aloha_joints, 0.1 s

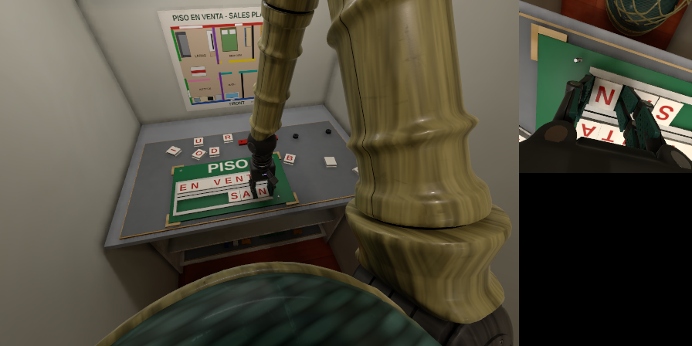R joints 143 4 0 132 -21 -11 32, 535 -237 42, 0 -1 -100, 23 97 -1, 51. Torso joints 631. Head -25 48. Camera 122 -34 648, 61 -28 -74, -42 -91 0
[2.487, 0.070, 0.007, 2.309, -0.373, -0.195, 0.559, 0.45, 0.631, -0.436, 0.839]

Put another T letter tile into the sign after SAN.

[2.494, 0.072, 0.008, 2.310, -0.373, -0.200, 0.558, 0.45, 0.631, -0.435, 0.838]
